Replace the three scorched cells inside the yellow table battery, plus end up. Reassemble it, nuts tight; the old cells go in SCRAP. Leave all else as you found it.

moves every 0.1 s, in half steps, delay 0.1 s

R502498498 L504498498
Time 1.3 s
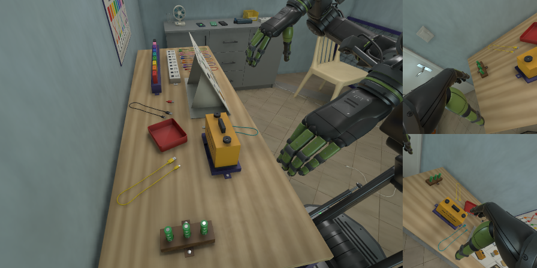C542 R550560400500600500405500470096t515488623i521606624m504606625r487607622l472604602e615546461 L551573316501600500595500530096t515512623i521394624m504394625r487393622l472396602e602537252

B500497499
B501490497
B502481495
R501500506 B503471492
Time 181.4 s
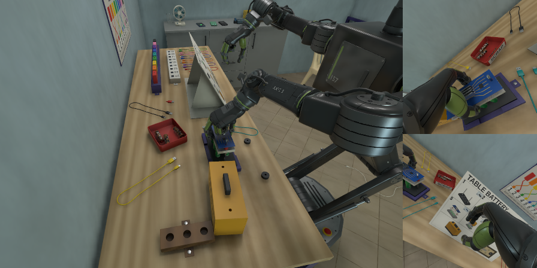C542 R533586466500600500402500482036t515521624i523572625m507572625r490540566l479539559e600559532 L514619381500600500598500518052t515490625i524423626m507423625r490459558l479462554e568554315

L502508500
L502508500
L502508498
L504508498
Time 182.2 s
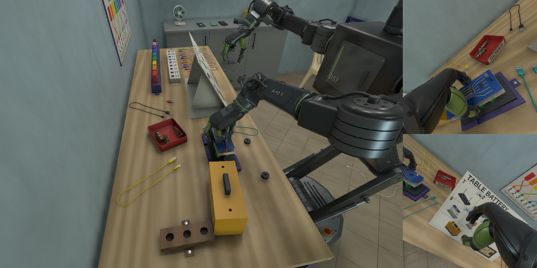C542 R533586466500600500402500482036t515521624i523572625m507572625r490540566l479540559e600559532 L514622381500600500598500518052t515490625i523423626m507423625r490459558l479462554e568556315

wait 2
Lt501477497i499511498m500511497l500500501
L504498498t500495500i500503500m500503500l500500501
Lt500502500i500498500m500499500l501500500
Lt500503500i500496500m500496500l501500500
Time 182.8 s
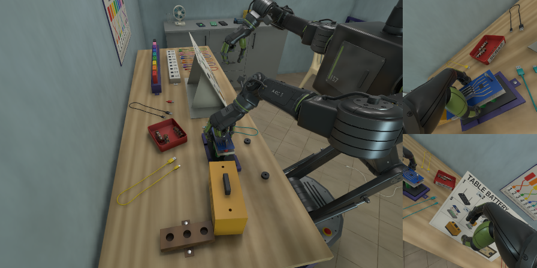C542 R533586466500600500402500482036t515521624i523572625m507572625r490540566l479539559e600559532 L514621381500600500598500518055t515492625i524422626m507422626r490459558l479462554e568556315

Lt500505500i500492500m500492500r500500501
Lt500510499i500487499m500486499r500500502l500500502
Lt500505500i500490500m499490500r500499504
Lt500501500r500500504l500499504
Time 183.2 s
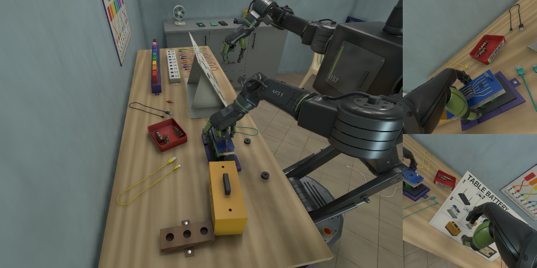C542 R533586466500600500402500482036t515521624i523572625m507572625r490540566l479540559e600559532 L515622381500600500598500518073t515499624i524411625m507411625r490459559l479462555e568556315

hold
Lt500498500r500500502l500499503
Lr500500502
hold
L502494498r500500502
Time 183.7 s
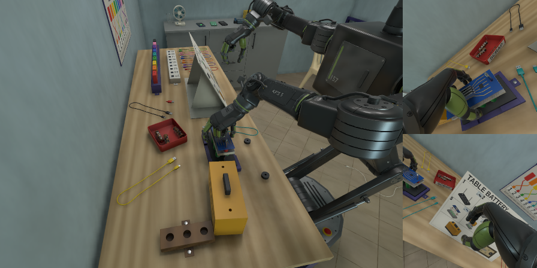C542 R533586466500600500402500482036t515521624i523572625m507572625r490540566l479539559e600559532 L515622381500600500598500518075t515498624i524408626m506408626r490459564l479461559e568556315

L502480498
L502460500
L502438500r500501501
L503424494
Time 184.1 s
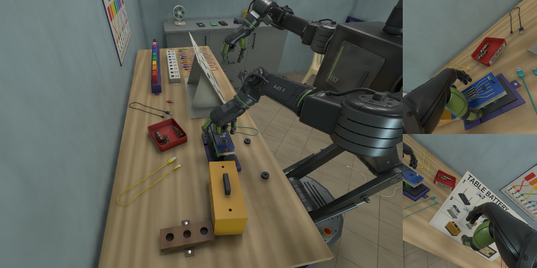C542 R533586466500600500402500482036t515521624i523572625m507572625r490540566l479539559e600559532 L514616381500600500598500518074t515498624i524408626m506408626r490459565l479461560e569554315

L508428479e516460478
L512438457e525464464
L519446422e542472436
L527454395e560482414
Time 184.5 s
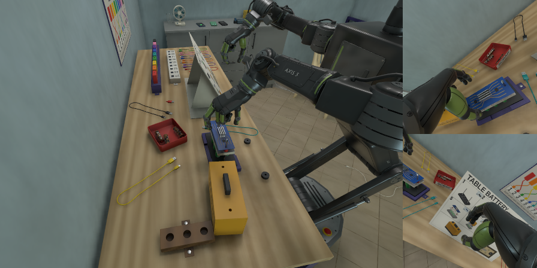C542 R533586466500600500402500482036t515521624i523572625m507572625r490540566l479539559e600559532 L516602375500600500598500518074t515498624i524408626m506408626r490460566l479461560e572546310

L529464381e574494405
L531474377500498500500e580500410
L531484375500498500500e589504416
L531492375
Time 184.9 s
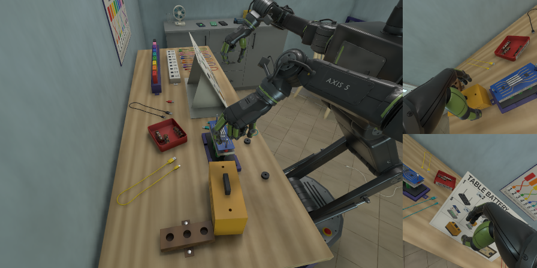C542 R533586465500600500402500482036t515521624i523572625m507572625r490540566l479540559e600559532 L523595346499600501598500518074t515498624i524408626m506408626r490460566l479461560e592545287

L531502377
L528514387
L522530414
L515536444
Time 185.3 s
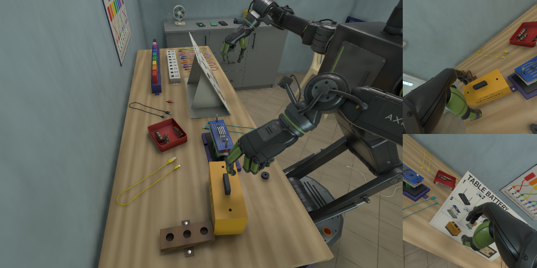C542 R533586465500600500402500482036t515521624i523572625m507572625r490540566l479539559e600559532 L528598323500600501598500518074t515498624i524408626m506408626r490460566l479461560e610551275

L508532475
L501522494
hold
hold
